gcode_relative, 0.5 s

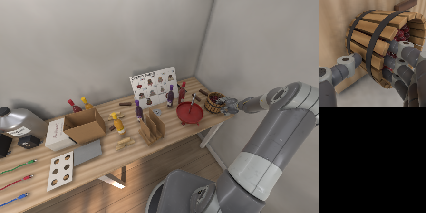R 772 -102 105, 55 32 -77, 67 39 64, 36, tips 0 -32 176, 30 28 178, 0 28 178, -30 28 178. Base. Camera 14 181 841, 61 21 -76, 32 -95 0

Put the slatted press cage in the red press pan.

G91 G1 X-0.6 Y-0.6 Z-4.1 A0.0 B0.0 C0.0 S25.6
M100 (thumb) 0.0 0.3 0.1
M100 (index) 0.0 -7.3 0.0
M100 (middle) 0.0 -7.3 0.0
M100 (ring) 0.0 -7.3 0.0
